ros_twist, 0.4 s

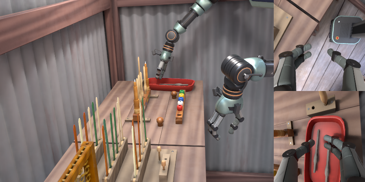R 312 -618 66, 43 5 -90, -54 -79 -30, 23, tips 0 -20 145, 12 19 147, -12 19 147. L 429 161 107, 0 -22 -98, -100 0 0, 41, tips 0 30 146, 12 -28 147, -12 -28 146. Base. Camera 993 929 613, -31 -88 -35, -93 36 -7

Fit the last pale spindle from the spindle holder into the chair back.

right_twist: {linear: {x: 0.041, y: -0.032, z: 0.005}, angular: {x: -0.44, y: -0.53, z: -0.12}}
right_gripper: {position: 0.023}
right_thumb: {thumb_x: 0.000, thumb_y: 0.000, thumb_z: 0.000}
right_index: {index_x: 0.000, index_y: 0.000, index_z: 0.000}
right_middle: {middle_x: 0.000, middle_y: 0.000, middle_z: 0.000}
left_twist: {linear: {x: 0.000, y: 0.000, z: 0.000}, angular: {x: 0.00, y: 0.00, z: 0.00}}
left_gripper: {position: 0.041}
left_thumb: {thumb_x: 0.000, thumb_y: 0.000, thumb_z: 0.000}
left_index: {index_x: 0.000, index_y: 0.000, index_z: 0.000}
left_middle: {middle_x: 0.000, middle_y: 0.000, middle_z: 0.000}
cmd_vel: {linear: {x: 0.000, y: 0.000}, angular: {z: 0.000}}
